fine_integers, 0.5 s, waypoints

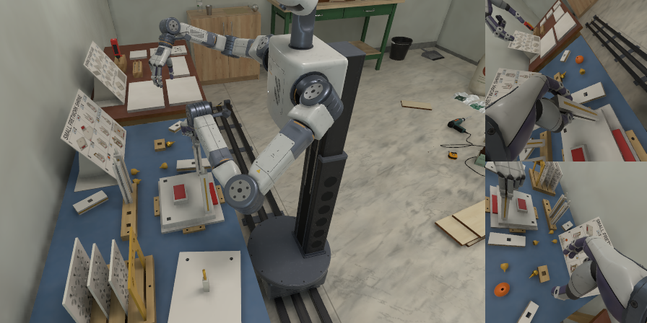R 500 -380 328, 0 0 -100, 65 76 0, 70, tips 16 4 125, 24 90 126, 6 89 125, -10 40 66, -22 39 60. L 419 -54 204, 8 -4 -100, -12 99 -5, 18, tips 11 -32 123, 24 -64 125, 7 -66 125, -10 -43 56, -22 -42 50. Base. Camera 476 942 895, -18 -76 -63, -97 24 -1
50014,-38041,32811,-10787,-29476,14,7022,1551,414,12456,2375,8952,12561,626,8921,12542,-1000,3983,6563,-2155,3868,5980,41948,-5420,20399,-1845,30577,-664,1845,1078,-3198,12256,2423,-6443,12468,683,-6642,12496,-1026,-4295,5604,-2194,-4177,5049,0,0,0

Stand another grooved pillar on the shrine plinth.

50025,-38033,32800,-10786,-29476,15,6999,1556,426,12459,2377,8935,12562,628,8903,12541,-1003,3990,6504,-2133,3862,5983,41944,-5437,18741,-1850,30581,-667,297,1723,-6019,11103,2120,-4976,11973,599,-5070,11827,-1040,-4319,5598,-2125,-4094,5088,0,-1,0
